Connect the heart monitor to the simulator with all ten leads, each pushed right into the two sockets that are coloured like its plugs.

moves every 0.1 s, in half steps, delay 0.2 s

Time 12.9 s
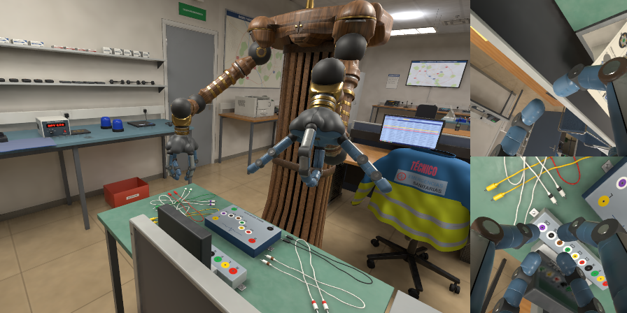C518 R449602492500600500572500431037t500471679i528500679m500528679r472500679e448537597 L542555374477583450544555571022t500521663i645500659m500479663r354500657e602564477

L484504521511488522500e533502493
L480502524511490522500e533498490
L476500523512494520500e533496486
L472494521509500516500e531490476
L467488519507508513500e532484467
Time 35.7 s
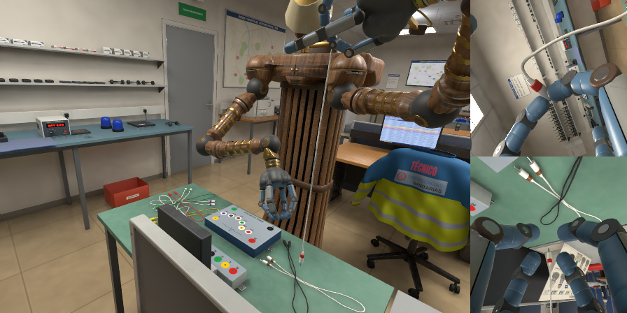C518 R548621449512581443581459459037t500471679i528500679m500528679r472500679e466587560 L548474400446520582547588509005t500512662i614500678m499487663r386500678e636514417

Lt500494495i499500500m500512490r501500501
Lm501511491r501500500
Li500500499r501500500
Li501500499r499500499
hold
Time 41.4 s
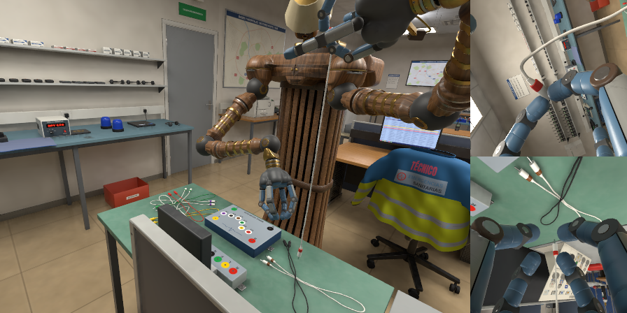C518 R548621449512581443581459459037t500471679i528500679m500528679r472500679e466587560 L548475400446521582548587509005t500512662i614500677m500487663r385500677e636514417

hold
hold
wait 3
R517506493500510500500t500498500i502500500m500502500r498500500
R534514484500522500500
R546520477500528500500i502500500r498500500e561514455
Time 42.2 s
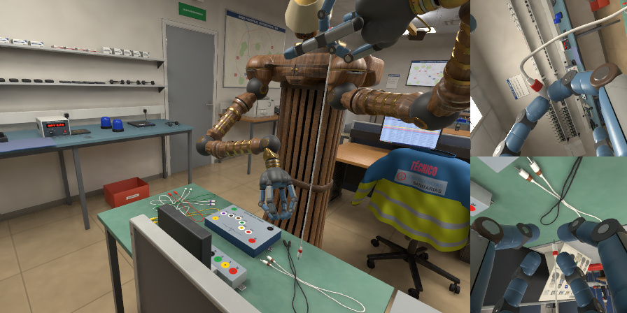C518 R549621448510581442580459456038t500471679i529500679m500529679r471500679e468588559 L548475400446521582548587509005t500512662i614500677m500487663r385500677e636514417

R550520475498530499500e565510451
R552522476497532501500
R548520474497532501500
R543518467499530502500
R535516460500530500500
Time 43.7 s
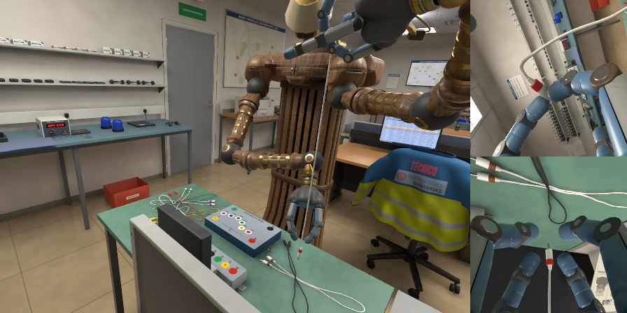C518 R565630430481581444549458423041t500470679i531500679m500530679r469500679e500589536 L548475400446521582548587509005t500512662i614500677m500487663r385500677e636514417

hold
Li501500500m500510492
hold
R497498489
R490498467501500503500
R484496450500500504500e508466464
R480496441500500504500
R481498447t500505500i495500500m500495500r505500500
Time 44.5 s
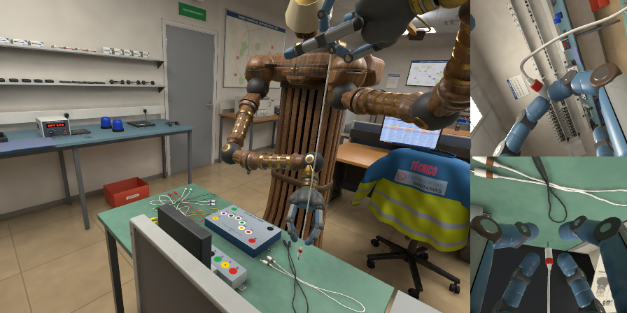C518 R563630425480581445549460423041t500470679i531500679m500530679r469500679e501586532 L548475400446521582548587509005t500512662i615500677m499487663r385500677e636514417

R483498459500500500500
R490496476t500505500i495500500m500495500r505500500
R495496493t500505500i494500500m500494500r506500500
Rt500505500i494500500m500494500r506500500
Rt500505500i494500500m500494500r506500500
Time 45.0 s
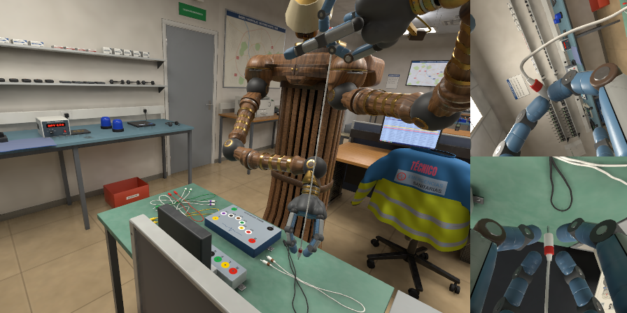C518 R560630414478581445550461423031t500475679i526500679m500526679r474500679e502581528 L548475400446521582548587509005t500512662i615500677m499487663r385500677e636514417

Rt500505500i494500500m500494500r506500500
Rt500505500i494500500m500494500r506500500
Rt500505500i494500500m500494500r506500500
Rt500505500i493500499m500494499r507500499
Rt500505500i493500499m500493499r507500499
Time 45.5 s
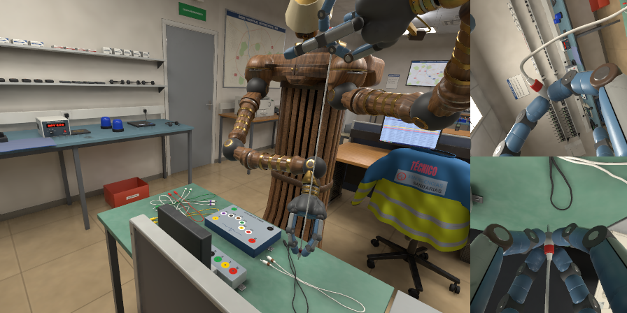C518 R559630414479581445550461423015t500483679i518500680m500517680r482500680e502581528 L548475400446521582548587509005t500512662i615500677m499487663r385500677e636514417

Rt500502499i497500498m500497498r503500498
Rt500510494i484500491m500485491r515500491
Rt500519487i472500480m500473481r528500481
Rt500525483i464500473m500466474r535500474
Rt500523484
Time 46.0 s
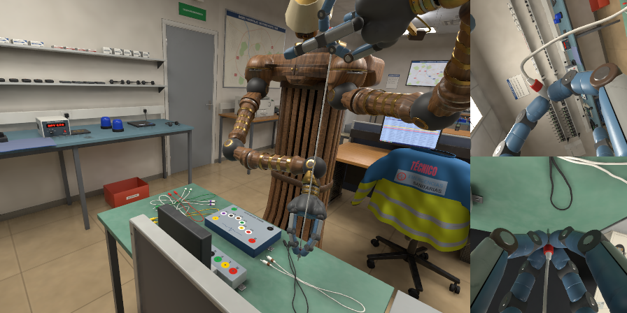C518 R559630414479581445550461423008t500486679i514500679m500513679r487500679e502581528 L548475400446521582548587509005t500512662i615500677m499487663r385500677e636514417

Ri466499474m500467476r533501475
Rm500468476
hold
R500496504
hold
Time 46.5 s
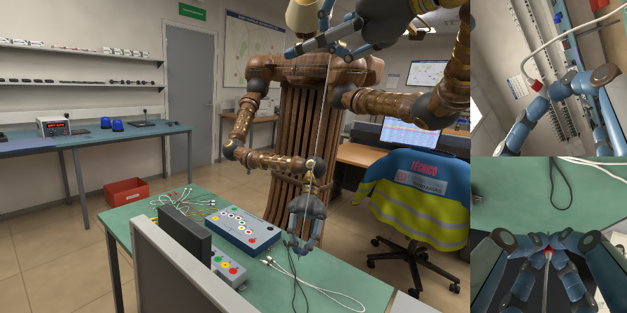C518 R559630414479581445550461423005t500487678i513501678m500512678r488500678e502581528 L548475400446521582548587509005t500512662i615500677m499487663r385500677e636514417

hold
hold
hold
hold
hold
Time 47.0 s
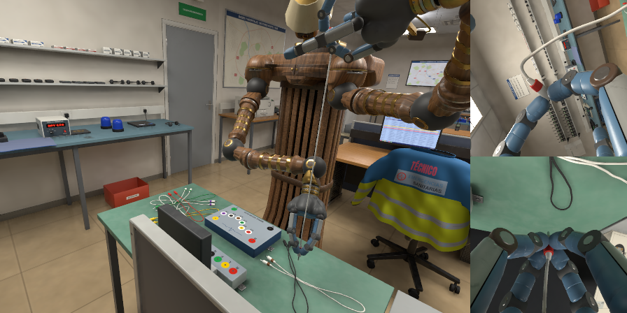C518 R559630414479581445550461423005t500487678i513501678m500512678r488500678e502581528 L548475400446521582548587509005t500512662i615500677m499487663r385500677e636514417

R484494525504500497500 L483536518
R468490551509498496500 L467572532
R455488567512496495500i466498474m500468477r532501476e451516535 L457590538t500493494m500512491e502576505
R448486574515498494500e447514539 L457588538t500491493m500514489r499500500e502570508
R445484580516498495500e449514543 L458590539t500490492m500516487e499570511
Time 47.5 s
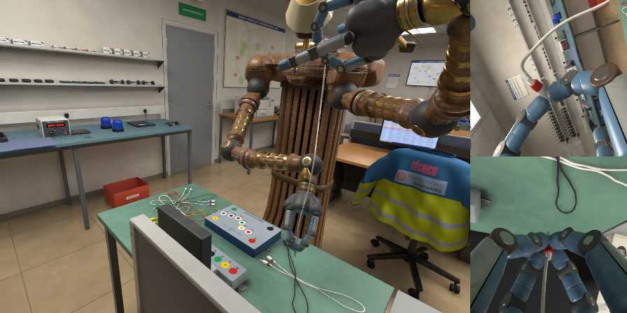C518 R555629421481583448550463422005t500487678i513501679m500512678r488500678e495584533 L543485404446521582548587509005t500512662i615500677m499487663r385500677e637525418

R447484581516496495500e453516545 L461590538t500488490m500518485e495568513
R447486581516496495500e456514547 L461592538t500487489m500520483e493568512
R447488581517498493500e459514546 L459590537t500485487m500522480e490564515
R447486581517498493500 L459590537e489560517
R445486580519498494500 L459590537e489556517
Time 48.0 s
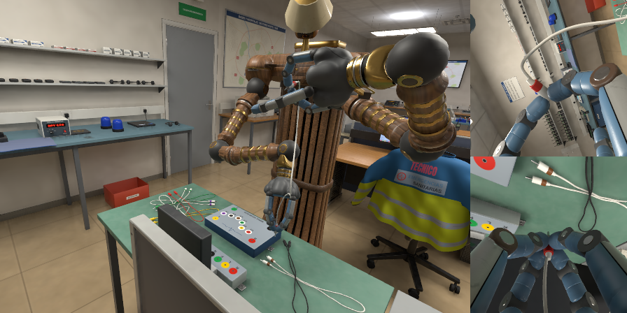C518 R541626442487590459551470419005t500487678i513500678m500512678r488500678e482590548 L532510413446520582547588509005t500512662i615500677m499487663r384500677e637544421

R446492582519496494500 L459590537e486556517
R447502581517496493500 L459588537e482556520
R452524572517498493500 L459588537e481554522
R459548559518498496500 L459588537e481550522
R473568538513498498500t500523484i466497474m500469478 L460590535e481548522
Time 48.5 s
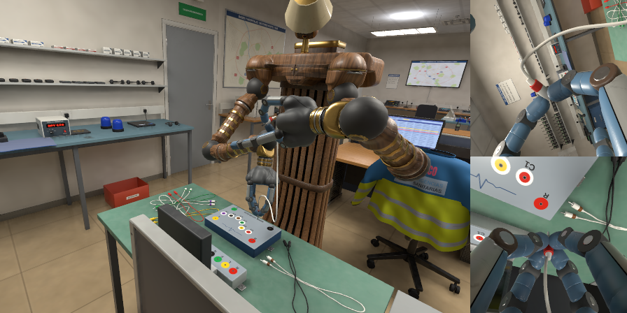C518 R527625463494596472552479417005t500487678i513500678m500512678r488500678e473595564 L520535422446520582547588509005t500512662i615500677m499487663r384500677e634560427

R489574521 L460590535e481544522
R496562512 L459588537e479544523
R499544506 L461588538e478542524
R499522502 L459590537e476540523
R501508503 L459588537e473538524
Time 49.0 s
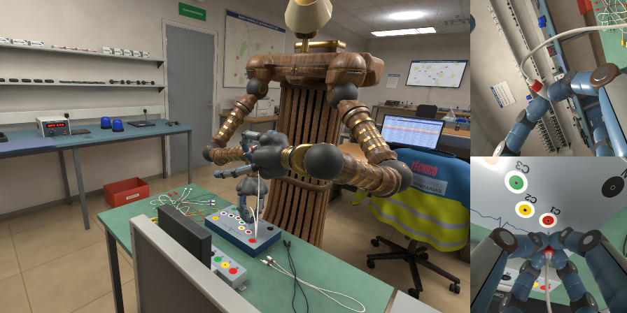C518 R522642470496598479552484416005t500487678i513500679m500512678r488500678e474600573 L509560432446520582547588509005t500512662i615500677m499487663r384500677e629573434

R501500503 L463582535e474534522
L469570528e479526518
L481540519e485514510
Le492502502
L501498503
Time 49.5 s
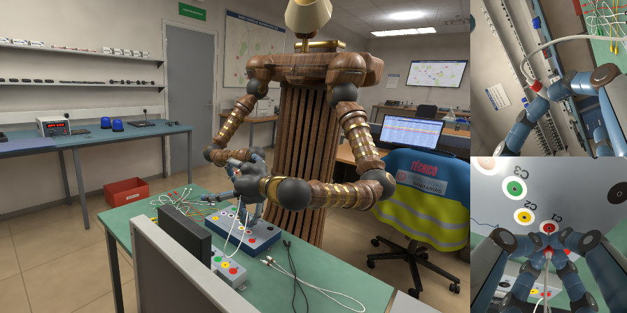C518 R522644470496598479552484416005t500487678i513500679m500512678r488500678e474601573 L499582440447520582547588509005t500512662i615500677m499487663r384500677e623582439

Lt500489490i499500501m500518485r502500501
Lt500492493i497500502m500513490r504500502
Ri465496473r532502476 Lt500494495i498500501m500510492r503500501
Li499500500r501500500
L500498500i501500499r499500499
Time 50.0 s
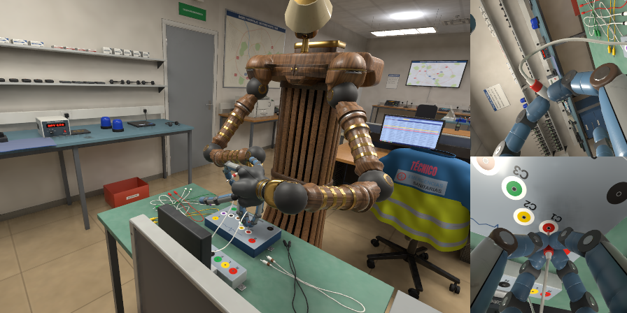C518 R522644470496598479552484416005t500487678i513500679m500512678r488500678e475601573 L499583440446521582548587509005t500512662i614500678m499487663r386500678e624582439

hold
hold
hold
hold
hold
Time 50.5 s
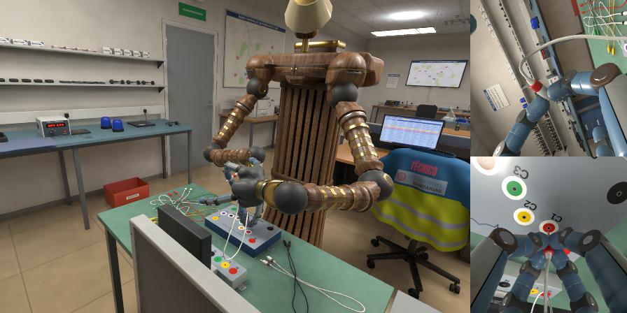C518 R522644470496598479552484416005t500487678i513500678m500512678r488500678e475601573 L499583440446521582548587509005t500512662i614500677m499487663r386500677e623581439

hold
hold
hold
hold
hold
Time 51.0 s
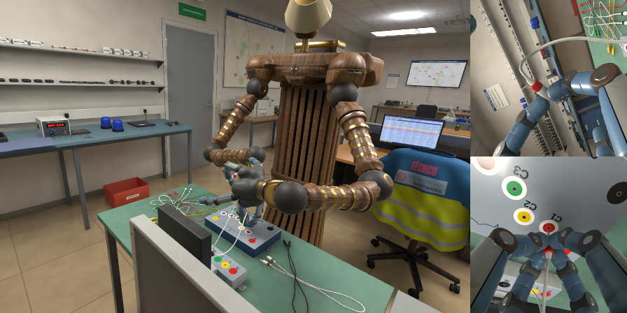C518 R522644470496598479552484416005t500487678i513500678m500512678r488500678e475601573 L499583440446521582548587509005t500512662i614500677m499487663r386500677e623581439

R501504503
R502508501503500499500t501524483m500470479r532502477
R500508500
R500508500
R501508503
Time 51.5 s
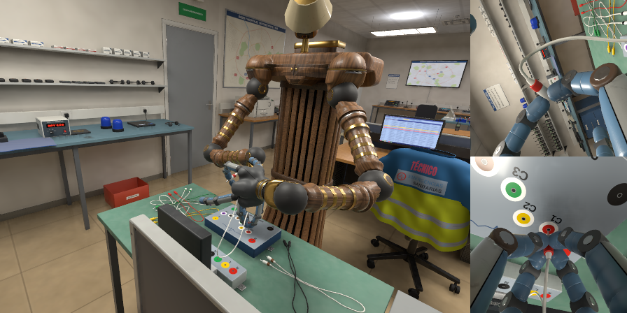C518 R522645470496598480552485416005t500487678i513500678m500512678r488500678e475601573 L499583440446521582548587509005t500512662i614500677m499487663r386500677e623581439

R500508504
R498508504
R499512502
R499516502 L501498503
R499518502
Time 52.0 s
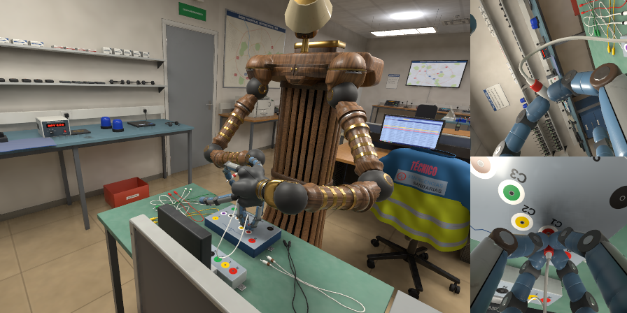C518 R522647470496598480552485416005t500487678i513500678m500512678r488500678e476601574 L499583440446521582548587509005t500512662i614500677m499487663r386500677e623581439

R501520503
R501522503
R499516502t500522485i466500474m500467475r533500475
hold
hold
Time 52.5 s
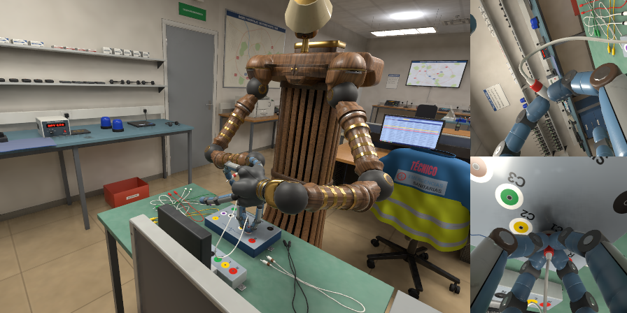C518 R522650470496598480552484416005t500487678i513500678m500512678r488500678e476602575 L499583440446521582548587509005t500512662i614500677m499487663r386500677e623581439

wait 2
R499514502t500511493i482499489m500482489r518500489
R499512502t500501500i499500500m500499500r501500500
R499510502t500499500i501500500m500501500r499500500
R499508502t500499500i501500500m500501500r499500500
R500504500t500498499i501500499m500501499r499500499
R501496503t500497500i502500500m500502499r498500499
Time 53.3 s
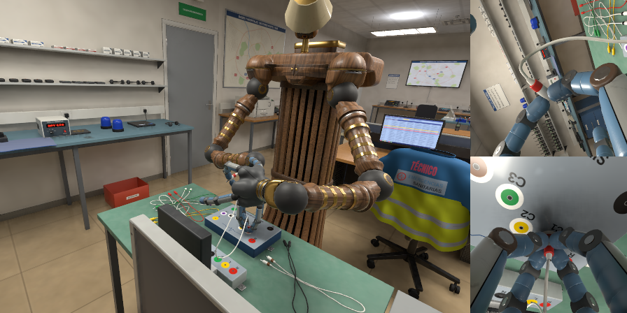C518 R522650470496598480552485416009t500486678i514501679m500515679r486500679e476602574 L499583440446521582548587509005t500512662i614500677m499487663r386500677e623581439

R500482504t500491501i508499500m500507500r492500500
R500464504500500500500t500495501i506499500m500505500r495500500
R499440506504500500500t500492501i509499500m500508501r491500501
R500424509510500499500t500490501i511500501m500511501r488500501
R498412512515500497500i510500501m500511501e480460448
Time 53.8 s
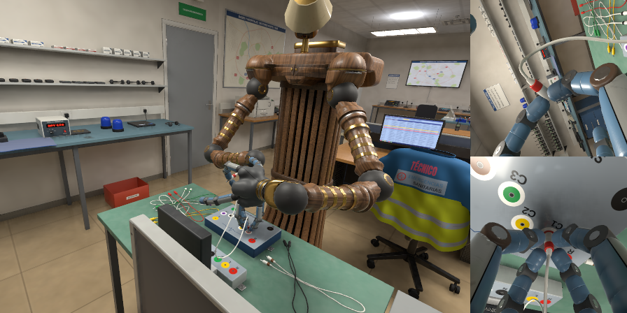C518 R522645471496598481552485416021t500479678i521500678m500520678r480500678e475600572 L499583439446521582548587509005t500512662i614500677m499487663r386500677e624581439

R498406517521500495500t500493500e464438437
R495404527522498496500e443414437
R491410534519498499500t500502500i498500500m500499500r501500500e430402448
R485436528505492507500e432410470
R478466515491484516500e439424490
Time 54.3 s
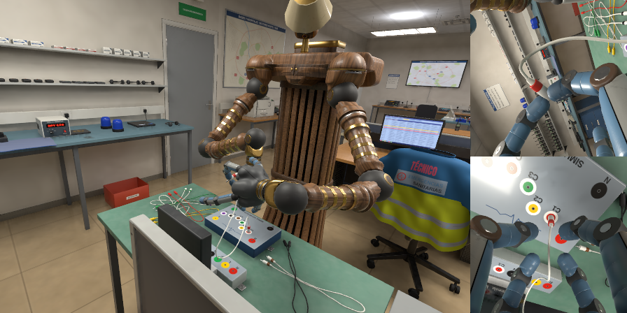C518 R521621476499600496552497415043t500468679i531500679m500531679r469500679e463583558 L499583439446521582548587509005t500512662i614500677m499487663r386500677e624581439

R475480509484482521500e445432500
R473482508481480522500e456446506
R473482508483480523500e467462511
R475482509483482523500e472470514
R475482509481482522500
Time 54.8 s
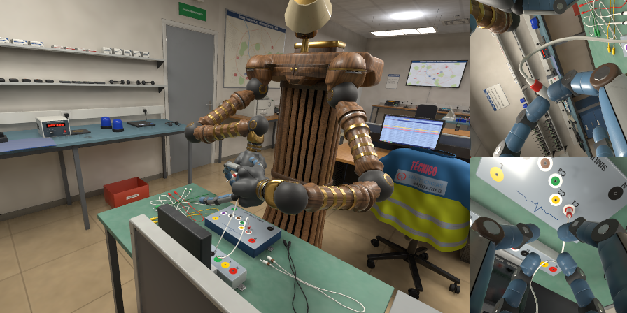C518 R514613478483597483565498424038t500471679i528500679m500529679r471500679e450566558 L499583440446521582548587509005t500512662i614500677m499487663r386500677e624582439

R475482509481480522500 L496502507
R473482508480480524500 L480522524
R471482507480482524500 L462544541
R471484507481482522500 L448554554e466522516
R473484508481480522500 L443554560t500493494i501500500m501512491r499500500e464520517
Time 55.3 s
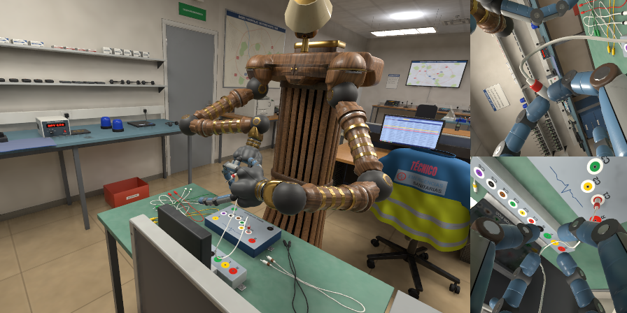C518 R506608479468587462578501437038t500471679i528500679m500529679r471500679e442558564 L496586442446521582548587509005t500512662i614500677m499487663r386500677e621584441

R473482508480480524500 L443542560e462518516
R476482507480482524500 L447526556t500491493m501514489r499500500e465512515
R476484507480482524500 L469512536t500490492m501516487e477506508
R474482506480480524500 L491502513t500488490m501518485e492500502
R474482506481480522500 Lt500489491m501517486e498500499
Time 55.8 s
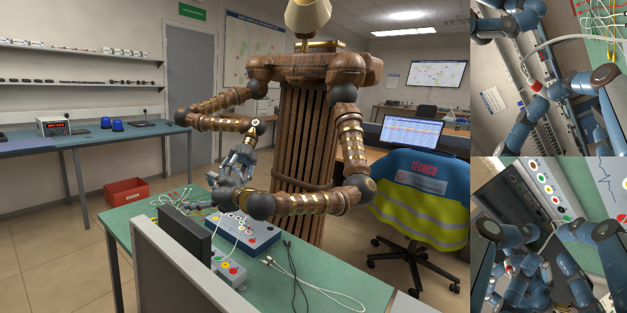C518 R498603479460570441587509451038t500471679i528500679m500529679r472498678e435549570 L482597457447520582548587509005t500512662i618500676m499487663r385500677e613588445

R474482506481480522500 L501498503t500490492m501516487
R472482505480480524500 Lt500491493i498500501m501514489r501500500
R473482504480482524500 Lt500494495m501510492
R475482500481482522500e482460529
R479482497481480522500e485456524
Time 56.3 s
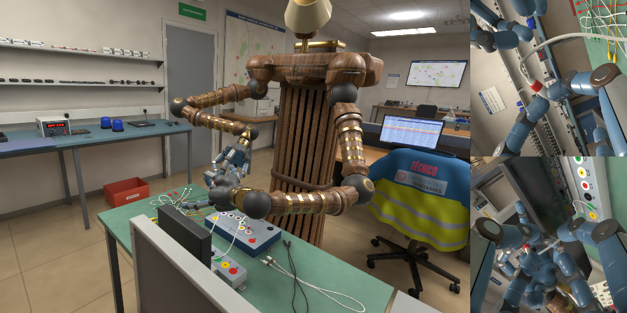C518 R491597480460549423591521465038t500471679i528500679m500529679r471500679e429538579 L481598457446521582548587509005t500512662i615500677m499487663r385500677e613588445

R489482492481480522500 Lr499500500
R499486488485484519500
R502492492492492511500
hold
hold
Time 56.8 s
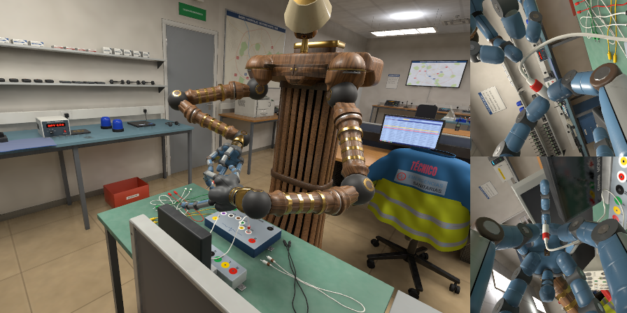C518 R488592477466529411591534476038t500471679i528500679m500529679r471500679e426531582 L481598457446521582548587509005t500512662i615500678m499487663r385500677e613588445

hold
hold
hold
R502500501
L504498502
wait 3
R511494483496496498500
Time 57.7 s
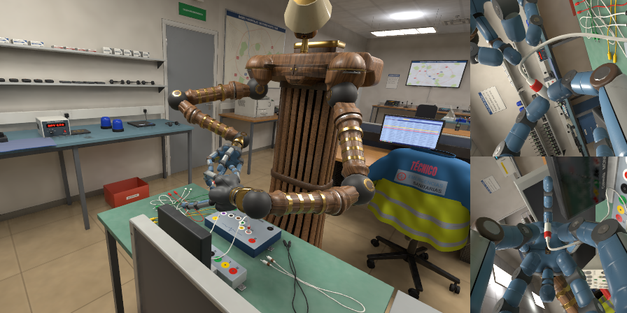C518 R488593476466528410591534476038t500471679i528500679m500529679r471500679e426532582 L481598457446521582548587509005t500512662i615500678m499487663r385500677e613588445

R521490466495492497500
R517494452496492500500
R505500448496492500500
R485510456e500490491
R472518469498496499500t500504500i497500500m500497500r502500500e498486499
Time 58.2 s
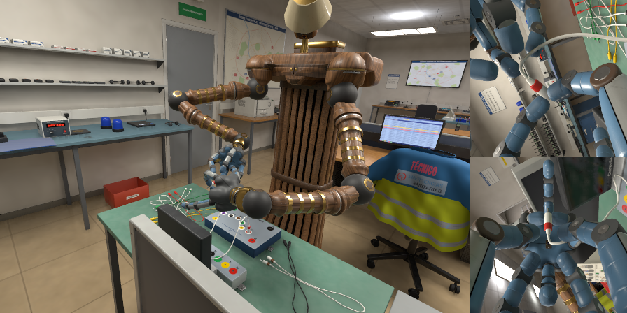C518 R491592466471525408592533480038t500471679i528500679m500529679r471500679e428532577 L481598457446521582548587509005t500512662i615500678m499487663r385500677e613588445

R472516480t500506500i495500500m500495500r505500500e497492505
R479510489i494500500m500495500
R489504494t500506500i494500500m500495500r505500500 L501498503
Rt500506500i494500500m500495500r505500500
Rt500506500i494500500m500495500r505500500
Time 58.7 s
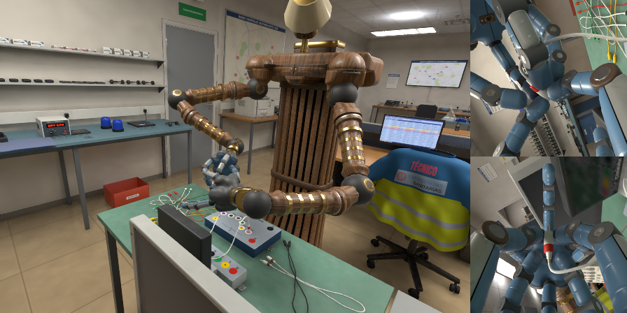C518 R485595460473524407593532481027t500478679i523500679m500524679r476500679e427531578 L481598457446521582548587509005t500512662i615500678m499487663r385500677e613588445

Rt500506499i493500499m500494500r505500500
Rt500507499i493500499m500494500r505500500
Ri492500499m500494500r505500500 Lt500493494i501500499m500512491
Rt500506500i492500499m500494500r505500500 Lt500491493m500514489
Rt500502499i491500498m500499499r503500500 Lt500490492m500516487
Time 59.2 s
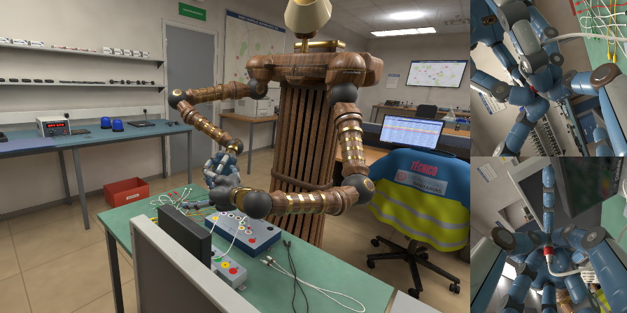C518 R485595460473525407593532481013t500485680i518500681m500518680r482500679e427531578 L481598457446521582548587509005t500512662i615500678m499487663r385500677e613588445

Ri489500497r501500499 Lt500488490m501518485
Rt500503498i490500497m500496498r503500498 Lt500487489m501520483
R503498499t500513494i481500489m500482491r517500491 Lt500486488m501523480
Rt500521488i469500478m500469482r530501481
Rt500527482i460500468m500462473r539501472
